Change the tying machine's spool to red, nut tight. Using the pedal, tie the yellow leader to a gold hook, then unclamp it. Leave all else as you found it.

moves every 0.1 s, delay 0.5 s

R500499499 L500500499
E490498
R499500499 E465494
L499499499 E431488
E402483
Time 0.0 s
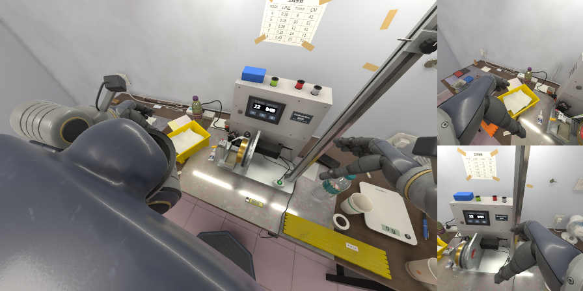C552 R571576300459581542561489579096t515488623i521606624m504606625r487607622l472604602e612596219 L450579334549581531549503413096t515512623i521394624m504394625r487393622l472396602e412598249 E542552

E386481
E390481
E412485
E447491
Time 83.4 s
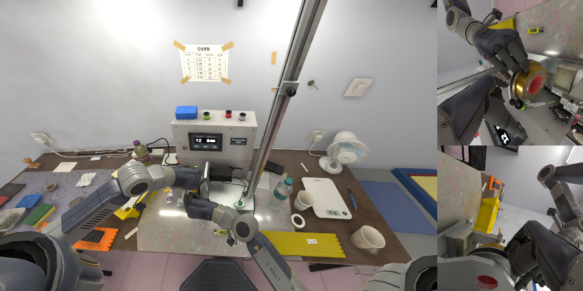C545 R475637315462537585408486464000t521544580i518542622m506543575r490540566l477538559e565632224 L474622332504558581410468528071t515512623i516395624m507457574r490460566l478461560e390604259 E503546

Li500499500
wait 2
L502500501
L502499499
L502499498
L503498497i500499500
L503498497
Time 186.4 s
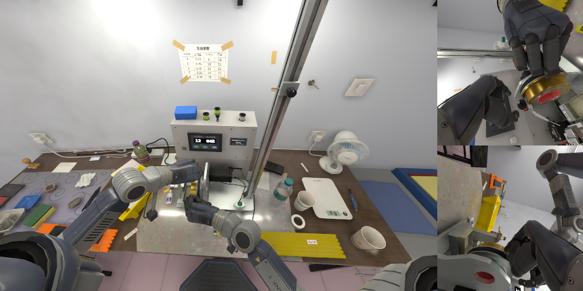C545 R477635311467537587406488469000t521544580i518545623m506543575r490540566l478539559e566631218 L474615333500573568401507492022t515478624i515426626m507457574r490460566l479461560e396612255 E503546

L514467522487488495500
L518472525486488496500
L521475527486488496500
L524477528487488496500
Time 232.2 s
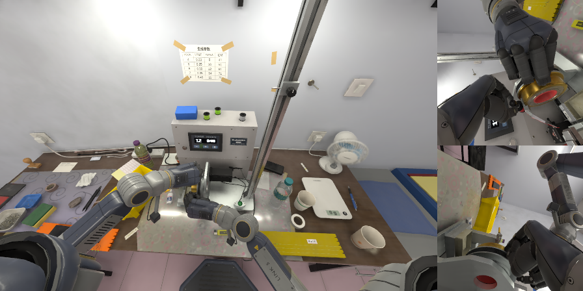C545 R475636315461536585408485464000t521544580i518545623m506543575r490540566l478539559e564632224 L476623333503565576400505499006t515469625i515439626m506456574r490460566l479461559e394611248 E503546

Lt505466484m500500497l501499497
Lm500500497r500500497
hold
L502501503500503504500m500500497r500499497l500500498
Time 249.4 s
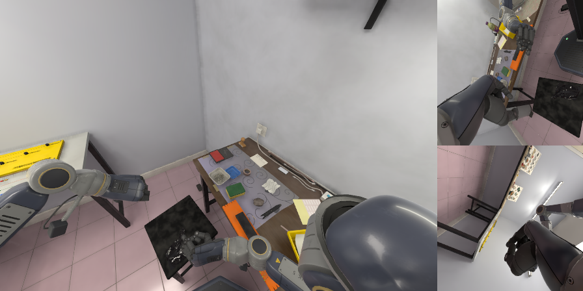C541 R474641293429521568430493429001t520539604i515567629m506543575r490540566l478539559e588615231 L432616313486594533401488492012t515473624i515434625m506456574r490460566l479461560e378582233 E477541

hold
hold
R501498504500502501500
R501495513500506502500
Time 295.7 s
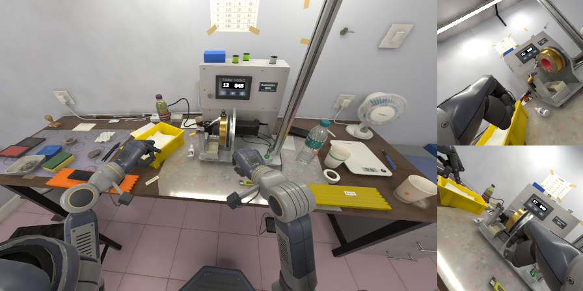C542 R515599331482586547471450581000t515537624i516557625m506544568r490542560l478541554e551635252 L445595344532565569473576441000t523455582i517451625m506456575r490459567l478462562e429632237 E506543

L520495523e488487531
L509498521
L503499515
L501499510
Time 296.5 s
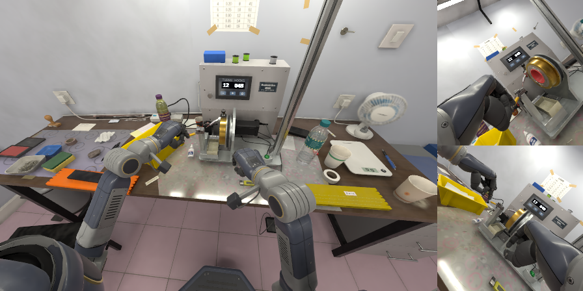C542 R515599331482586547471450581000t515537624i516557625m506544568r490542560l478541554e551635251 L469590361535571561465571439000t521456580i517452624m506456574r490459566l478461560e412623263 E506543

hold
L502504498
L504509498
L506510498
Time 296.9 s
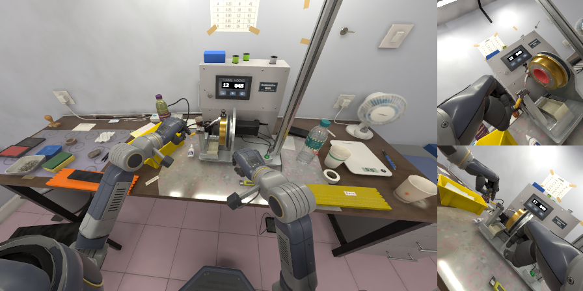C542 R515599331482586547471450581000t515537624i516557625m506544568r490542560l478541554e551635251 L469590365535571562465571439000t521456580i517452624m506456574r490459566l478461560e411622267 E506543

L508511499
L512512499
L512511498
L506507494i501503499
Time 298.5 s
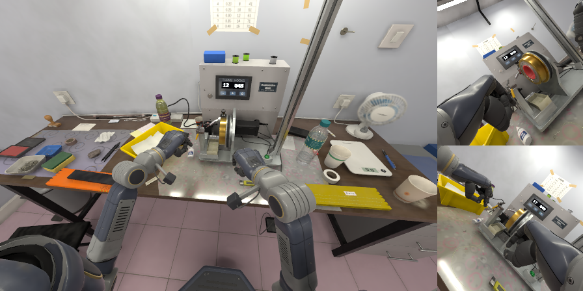C542 R515599331482587547471450581000t515537624i516557625m506544568r490542560l478541554e551635252 L471598356536569563466572440000t521456580i518454624m506456574r490459566l478461560e421630253 E506543

R488503501496505501500 L485498493501499500500
R478507503493510502500 L471497488501498500500
R472508503491513502500 L460496483501497499500
R471508503490514502500 L455495481502496499500e522507483
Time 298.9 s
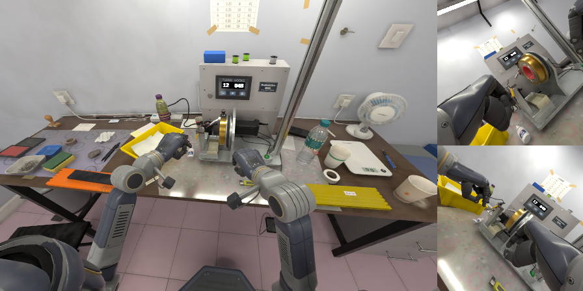C542 R515599331482586547471450581000t515537624i516557625m506544568r490542560l478541554e551635252 L471598355536568564466573441000t521456580i517453624m506456574r490459566l478461560e423631251 E506543

R471508504490514503500 L454495481502496499500e529508492
R472509504490514503500 L457496482501497499500e523505500
R472509504490514502500 L464497485501498500500e513502502
R472510503490514502500 L474498488501498500500e505501503
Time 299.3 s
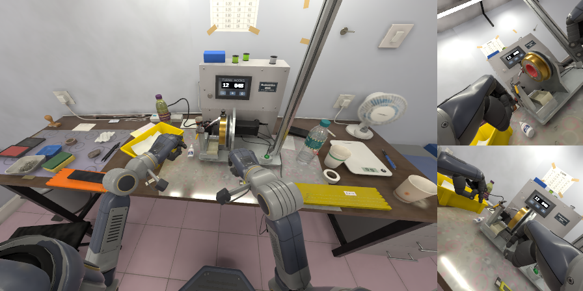C542 R510601332485589543478455586000t515537624i516557625m506544568r490542560l478541554e548634255 L464597352535567565467574441000t521456580i517452624m506456574r490459566l478461560e425632247 E506543

R473511503490514502500 L486499493e501501502
R474512503490514503500 Le498500501
R476514503490513503500
R478517503490513503500
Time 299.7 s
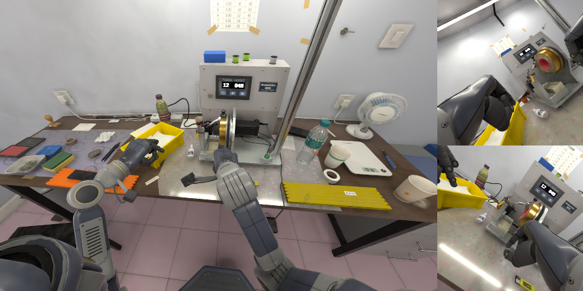C542 R497605333489594531499468595000t515537624i516557625m506544568r490542560l478541554e539629264 L445595344533565569472576441000t521456580i517452624m506456574r490459566l478461560e436635242 E506543

R479520503490513503500
R480522502491513502500
R487522501494509501500
R495520500497504501500
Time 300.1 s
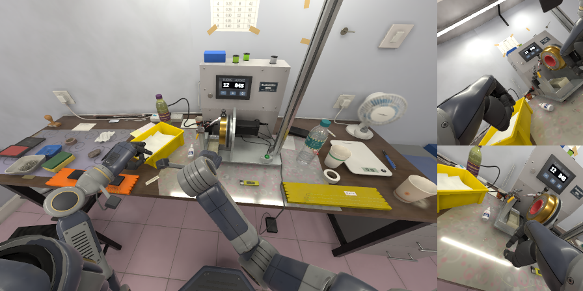C542 R485610335491598518521484597000t515537624i516557625m506544568r490542560l478541554e528623270 L437595341532564570473577442000t521456580i517452624m506456574r490459566l478461560e438635243 E506543

R499516499
R500511499500500501500
R500506499
hold
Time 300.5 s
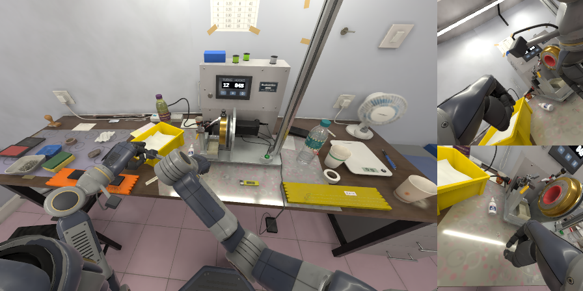C542 R475619336490599505540500592000t515537624i516557625m506544568r490542560l478541554e519617272 L437595341532564570473577442000t521456580i517452624m506456574r490459566l478461560e438635243 E506543

hold
hold
hold
hold
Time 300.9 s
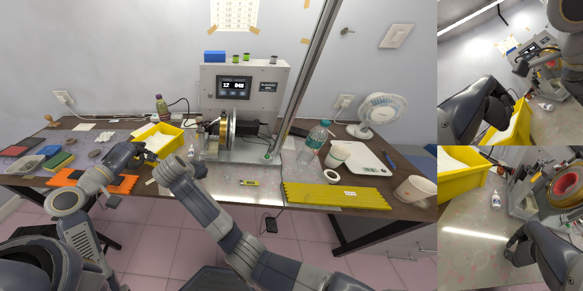C542 R474627336489599502544503590000t515537624i516557625m506544568r490542560l478541554e520618270 L437595341532564570473577442000t521456580i517452624m506456574r490459566l478461560e437635243 E506543

R502499500
hold
R502499499
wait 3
R500500499
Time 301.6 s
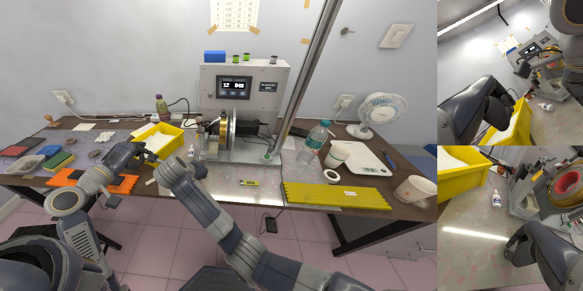C542 R474627336489599502544503590000t515537624i516557625m506544568r490542560l478541554e520618270 L437595341532564570473577442000t521456580i517452624m506456574r490459566l478461560e438635243 E506543

R500501499
R501502499
R501502499
R501502499
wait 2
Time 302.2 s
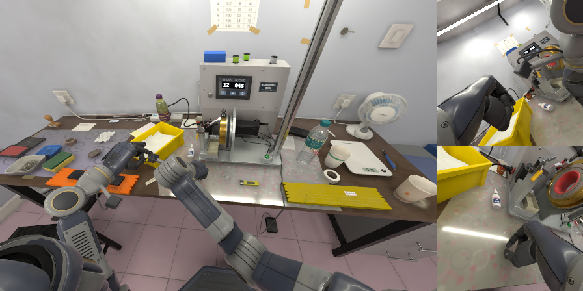C542 R474627336489599502544503590000t515537624i516557625m506544568r490542560l478541554e520619270 L437595341532564570473577442000t521456580i517452624m506456574r490459566l478461560e438635243 E506543

R501499499500500500500
hold
hold
hold
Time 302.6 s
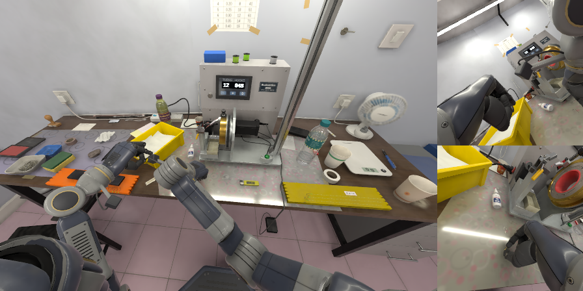C542 R474628336489599502544503590000t515537624i516557625m506544568r490542560l478541554e520619270 L437595341532564570473577442000t521456580i517452624m506456574r490459566l478461560e437635243 E506543

Ri500499500r500499501l501499501
Rt500499500i500502500m500500502r500500502l501499502
Rt500495500i499505500m500500505r500500502l500499504
Rt500493501i499506501m500500505r500500502l500499504
Rm500499504r499500502
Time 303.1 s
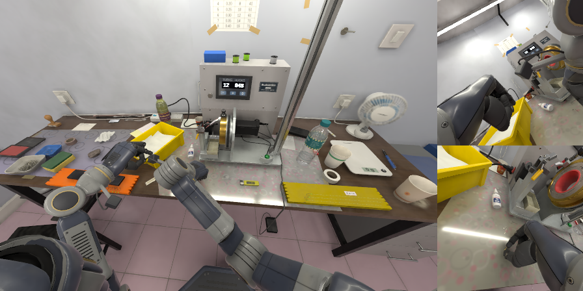C542 R474628336489599502544503590000t515537624i516557625m506544568r490542560l478541554e520619270 L437595341532564570473577442000t521456580i517452624m506456574r490459566l478461560e437635243 E506543

Rm500500502
Ri500503500r500500502
hold
Ri499503500
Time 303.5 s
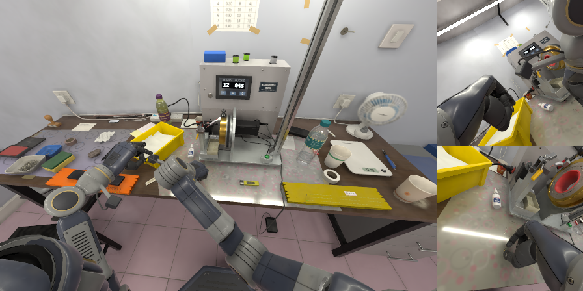C542 R474628336489599502544503590003t515534624i516560625m506544571r490542562l479540557e520619270 L437595341532564570473577442000t521456580i517452624m506456574r490459566l478461560e437635243 E506543

Rr500499501
hold
Rr500499501
hold
hold
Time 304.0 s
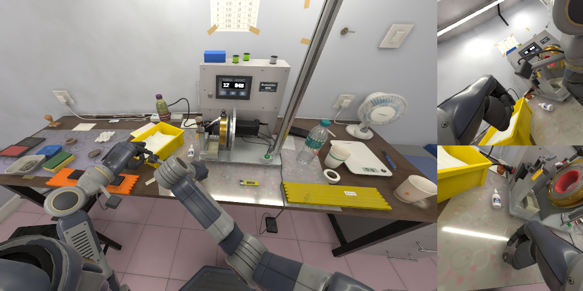C542 R474628336489599502544503590008t515530624i516563625m506544574r490541565l479539559e520619270 L437595341532564570473577442000t521456580i517452624m506456574r490459566l478461560e438635243 E506543

R500497499
R500492499
R500485499
R501481499500500500500i500499500
R501481499
R501485500
hold
R501498499
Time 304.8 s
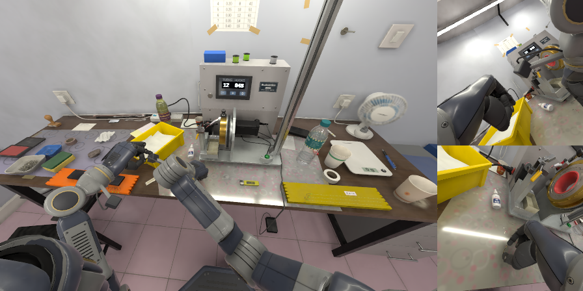C542 R474626336489599502544503590009t515530625i515564626m506544574r490540566l479539559e520618270 L437595341532564570473577442000t521456580i517452624m506456574r490459566l478461560e437635243 E506543

hold
hold
Ri500501500
Rt500493502i499510502
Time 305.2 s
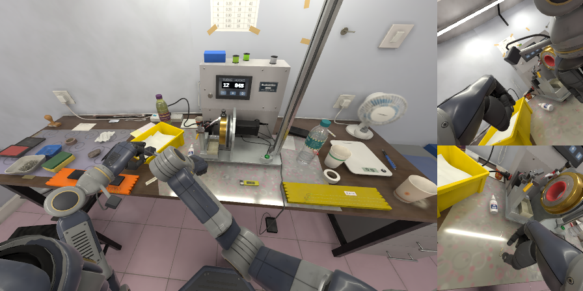C542 R474619336489599502544503590009t515530625i515563626m506544574r490540566l479539559e517615273 L437595341532564570473577442000t521456580i517452624m506456574r490459566l478461560e438635243 E506543

Rt500478502i499525502
Rt500466500i499532500
Rt500467497i501530496
Rt500478496i501518496
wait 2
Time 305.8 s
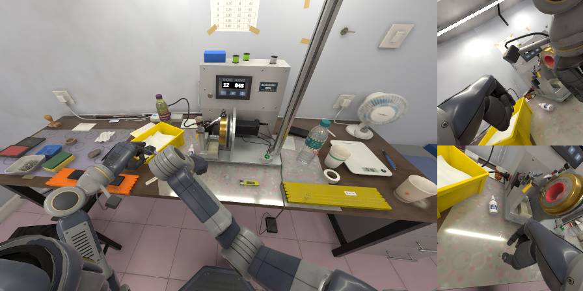C542 R474619336489599502544503590012t515528625i515566626m506544574r490540566l479539559e517615273 L437595341532564570473577442000t521456580i517452624m506456574r490459566l478461560e438635243 E506543

hold
R500500499500495500500t500506501i500493501
R500500499500489500500t500512502i500489502
R501501499500487501500t500514501i500487501
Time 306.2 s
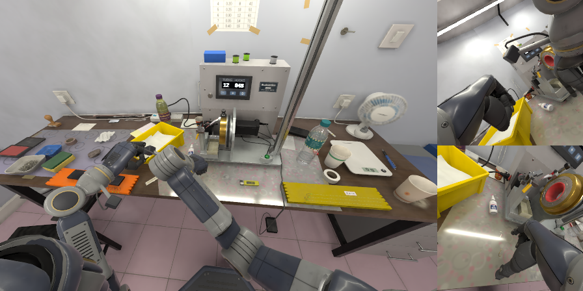C542 R474619336489599502544503590066t515491624i515601625m506544574r490540566l479539559e517615273 L437595341532564570473577442000t521456580i517452624m506456574r490459566l478461560e438635243 E506543

R502501499500487501500t500512497i500487493
R501501500500487500500t500510491i500489489
R500501499500487500500t501512483i501489483
R500501499500487501500t501509486i501490489
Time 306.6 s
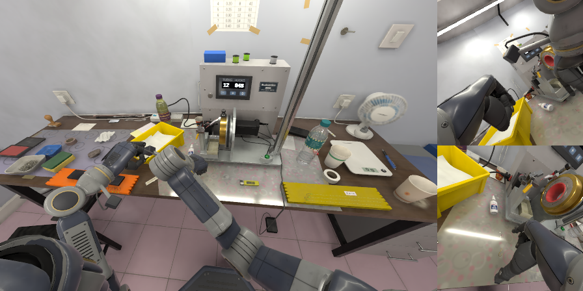C542 R474619336489599502541503591069t515489623i515603624m506544574r490540566l479539559e518615273 L437595341532564570473577442000t521456580i517452624m506456574r490459566l478461560e438635243 E506543

R501501499500487501500t501511491i502490494
R501501499500488501500t501511497i501491499
R501501499501488500500t501510499i502488500
R500501499501487500500t501509499i501490500
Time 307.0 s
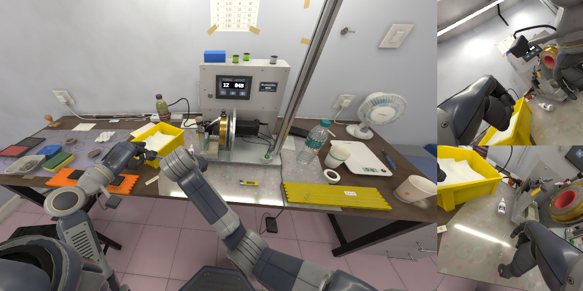C542 R474619336489599499522503598042t515507621i515584619m506544574r490540566l479539559e521618272 L437595341532564570473577442000t521456580i517452624m506456574r490459566l478461560e437635243 E506543

R500502499500487501500i500495500
R501501499500488501500t500504500i500497500
R501501499500487501500t499499500i500498499
R501501499500487500500t499495499m500500499r500500499
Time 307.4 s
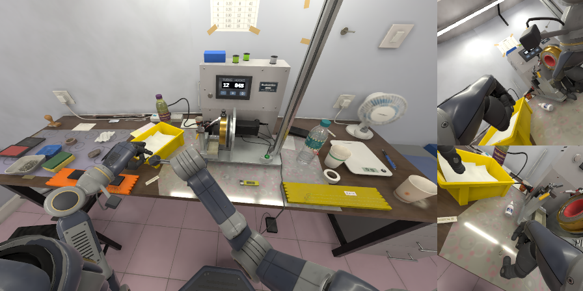C542 R474620336488599497502503600022t517521607i517571608m506544574r490540566l479539559e524620272 L437595341532564570473577442000t521456580i517452624m506456574r490459566l478461560e437635243 E506543

R500501500500488500500t500503500i500499500m499500500r499500500
R500501499500488501500t501504500r499500500
R501501499500487501500t501504500m500500501r500500501
R501501499500487501500t500503500
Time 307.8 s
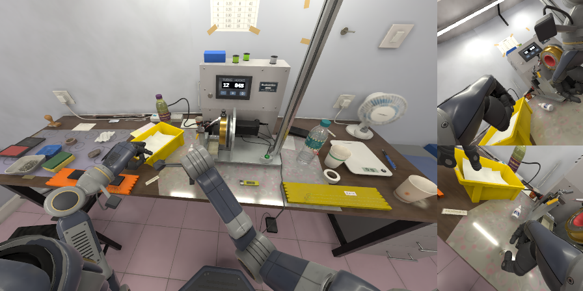C542 R473621335489599496483502599008t518530607i518562608m506544574r490540566l479539559e527621272 L437595341532564570473577442000t521456580i517452624m506456574r490459566l478461560e437635243 E506543

R501501499500487500500t500498500m500500499r500500499
R500501499500487500500t500501500m500501500r500501500
R500501499500487501500m500500501r500501500
R501501499500488501500m500500501r500500501
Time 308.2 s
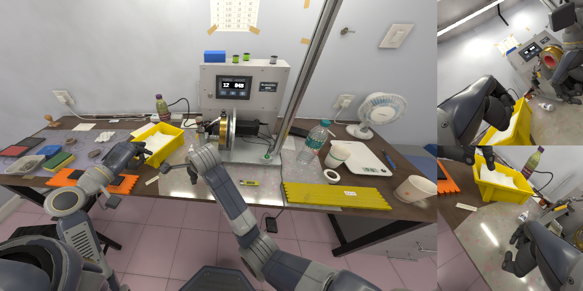C542 R473622335490599493462502592006t517531607i518561608m506543574r489540566l479539559e530622273 L437595341532564570473577442000t521456580i517452624m506456574r490459566l478461560e437635243 E506543

R500501499500488501500
R500501499500487501500
R501501499500487500500
R501501499500487500500r500500499
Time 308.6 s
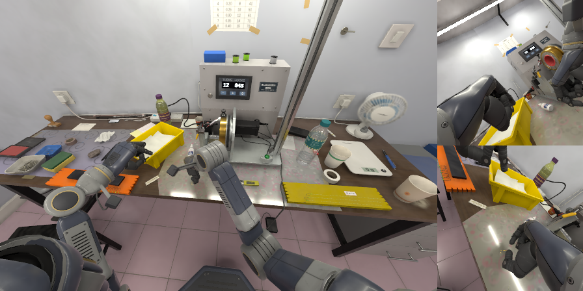C542 R473622335491599491446502584006t517531606i518561608m506544574r490540566l479539559e531622274 L437595341532564570473577442000t521456580i517452624m506456574r490459566l478461560e437635243 E506543

R500501499500488501500
R500500499500493501500
hold
hold
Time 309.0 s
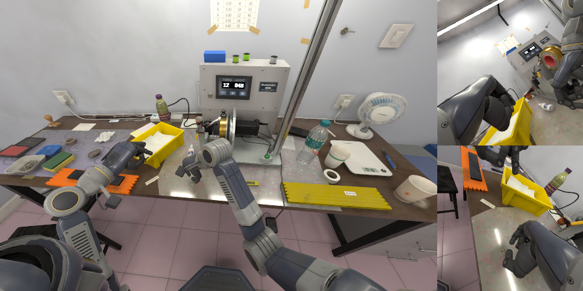C542 R473623335492599490431502572004t517533606i518561608m506543574r490540567l479539559e532621275 L437595341532564570473577442000t521456580i517452624m506456574r490459566l478461560e437635243 E506543

R502509499
R502518499
R502517499501499500500
R502511499
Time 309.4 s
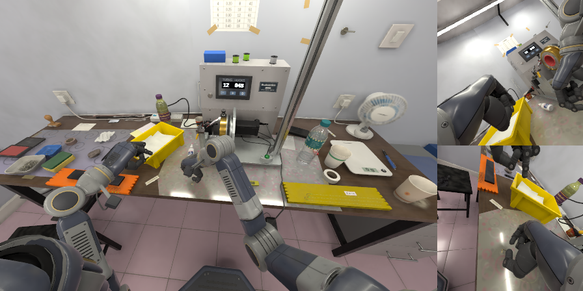C542 R473624335493599488420501560004t518533606i518561608m506543574r490540566l479539559e533620277 L437595341532564570473577442000t521456580i517452624m506456574r490459566l478461560e437635243 E506543

R501508499
R500507499
hold
hold
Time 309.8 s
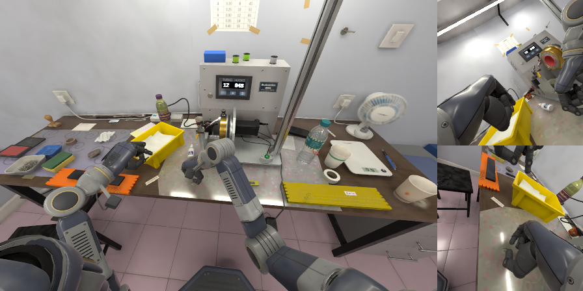C542 R473629335493599488420501559004t518533606i518561608m506543574r490540566l479539559e535622275 L437595341532564570473577442000t521456580i517452624m506456574r490459566l478461560e437635243 E506543

R501500499
hold
hold
hold
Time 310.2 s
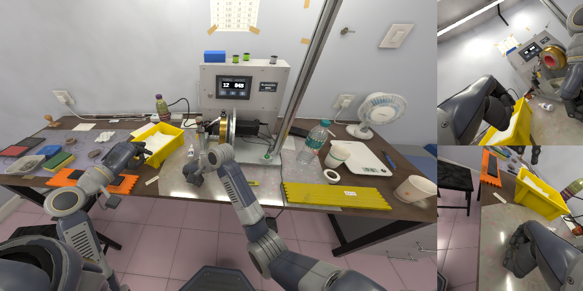C542 R473632335493599489419501559004t518533606i518561608m506543574r490540566l479539559e535623274 L437595341532564570473577442000t521456580i517452624m506456574r490459566l478461560e437635243 E506543

R501501499
R501502499
R501503499
R501504499
Ri500501500
R501505499i500501501
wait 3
Ri499501502
Rt499500501
hold
